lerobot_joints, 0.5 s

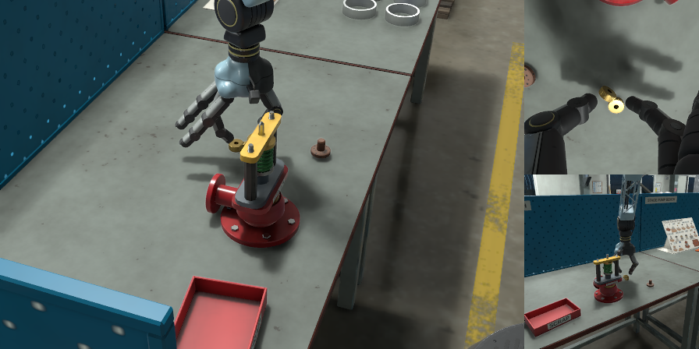R joints -21 72 -24 81 41 35 -57, 805 80 64, 1 0 -100, 82 57 0, 42, tips 0 -34 176, 30 122 159, 0 31 178, -30 125 157. Torso joints 752. Camera 277 1169 881, 32 -72 -61, -91 -42 1
{"j1.pos": -21.5, "j2.pos": 71.7, "j3.pos": -23.7, "j4.pos": 81.4, "j5.pos": 40.9, "j6.pos": 35.3, "j7.pos": -56.5, "grip.pos": 27, "thumb_x.pos": 0.0, "thumb_y.pos": -33.6, "thumb_z.pos": 176.0, "index_x.pos": 30.3, "index_y.pos": 122.1, "index_z.pos": 159.3, "middle_x.pos": 0.0, "middle_y.pos": 31.3, "middle_z.pos": 178.1, "ring_x.pos": -30.3, "ring_y.pos": 125.0, "ring_z.pos": 156.6, "t1.pos": 752.4}

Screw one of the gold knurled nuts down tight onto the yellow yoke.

{"j1.pos": -19.2, "j2.pos": 76.3, "j3.pos": -24.8, "j4.pos": 74.3, "j5.pos": 41.1, "j6.pos": 38.0, "j7.pos": -56.4, "grip.pos": 28, "thumb_x.pos": 0.0, "thumb_y.pos": -33.8, "thumb_z.pos": 175.9, "index_x.pos": 30.3, "index_y.pos": 125.2, "index_z.pos": 156.3, "middle_x.pos": 0.0, "middle_y.pos": 31.4, "middle_z.pos": 177.8, "ring_x.pos": -30.3, "ring_y.pos": 125.0, "ring_z.pos": 156.7, "t1.pos": 752.9}
